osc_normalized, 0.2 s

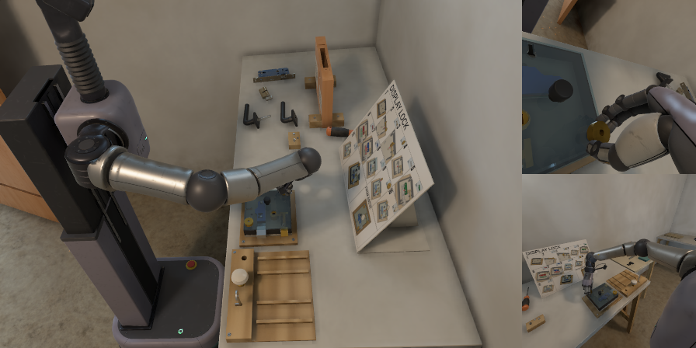R 494 -6 862, 1 -1 -100, -60 80 -1, 17, tips 12 24 104, 20 54 105, 5 54 104, -9 36 47. Base. Camera 525 -853 1778, -8 71 -70, 100 2 -9

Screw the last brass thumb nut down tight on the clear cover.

[0.002, 0.000, 0.001, 0.001, 0.001, -0.622, 0.93, 0.000, 0.000, 0.000, 0.000, 0.000, 0.000, 0.000, 0.000, 0.000, 0.000, 0.000, 0.000, 0.000, 0.000, 0.000]
